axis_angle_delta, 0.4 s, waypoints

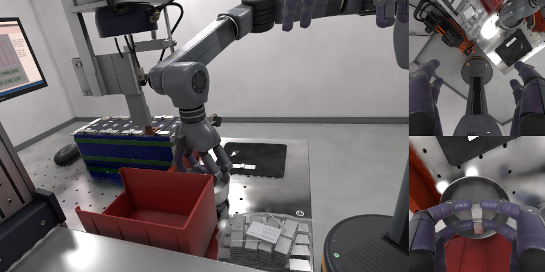R 736 -177 39, 0 0 -100, -42 91 0, 13, tips 22 -17 155, 22 15 155, -22 18 155, -22 -16 156. L 535 17 391, 0 0 -100, 0 -100 0, 151, tips 22 88 176, 22 -88 176, -22 -88 176, -22 88 176. Camera 917 323 415, -34 -84 -42, -89 43 -13

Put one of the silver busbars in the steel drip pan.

right position: 0.0 0.0 -0.2; rotation: 0.09 -0.99 -0.08 0.1; gripper: 0.0; thumb: 0.0 0.2 -0.1; index: 0.0 -0.4 -0.2; middle: 0.0 -0.7 -0.3; ring: 0.0 0.8 -0.5
left position: 0.0 0.0 0.0
